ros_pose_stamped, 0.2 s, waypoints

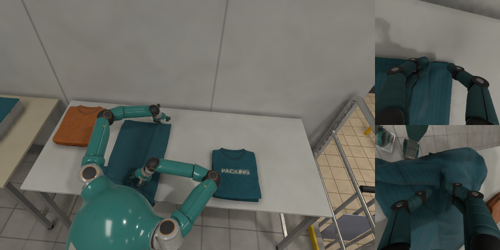R 249 128 80, -25 41 -88, -31 82 48, 19, tips 0 -19 145, 12 18 147, -12 18 147. L 734 312 61, 49 11 -87, 49 -85 17, 36, tips 0 27 145, 12 -26 147, -12 -26 147. Base. Camera -169 -452 1332, 57 35 -74, 56 -83 4
right_pose: {position: {x: 0.2494, y: 0.1282, z: 0.0797}, orientation: {x: 0.186, y: -0.950, z: -0.233, w: 0.088}}
right_gripper: {position: 0.0195}
right_thumb: {thumb_x: 0.0000, thumb_y: -0.0187, thumb_z: 0.1453}
right_index: {index_x: 0.0115, index_y: 0.0180, index_z: 0.1466}
right_middle: {middle_x: -0.0115, middle_y: 0.0179, middle_z: 0.1465}
left_pose: {position: {x: 0.7343, y: 0.3121, z: 0.0611}, orientation: {x: 0.928, y: 0.270, z: 0.257, w: 0.017}}
left_gripper: {position: 0.0361}
left_thumb: {thumb_x: 0.0000, thumb_y: 0.0270, thumb_z: 0.1453}
left_index: {index_x: 0.0115, index_y: -0.0262, index_z: 0.1468}
left_middle: {middle_x: -0.0115, middle_y: -0.0263, middle_z: 0.1468}
base: {forward: 0.0000, left: 0.0000, turn_left: 0.000}

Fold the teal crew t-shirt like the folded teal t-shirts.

right_pose: {position: {x: 0.2632, y: 0.1168, z: 0.0809}, orientation: {x: 0.211, y: -0.959, z: -0.178, w: 0.066}}
right_gripper: {position: 0.0197}
right_thumb: {thumb_x: 0.0000, thumb_y: -0.0189, thumb_z: 0.1454}
right_index: {index_x: 0.0115, index_y: 0.0177, index_z: 0.1469}
right_middle: {middle_x: -0.0115, middle_y: 0.0182, middle_z: 0.1467}
left_pose: {position: {x: 0.7344, y: 0.3121, z: 0.0609}, orientation: {x: 0.928, y: 0.270, z: 0.257, w: 0.017}}
left_gripper: {position: 0.0355}
left_thumb: {thumb_x: 0.0000, thumb_y: 0.0267, thumb_z: 0.1452}
left_index: {index_x: 0.0115, index_y: -0.0262, index_z: 0.1470}
left_middle: {middle_x: -0.0115, middle_y: -0.0264, middle_z: 0.1470}
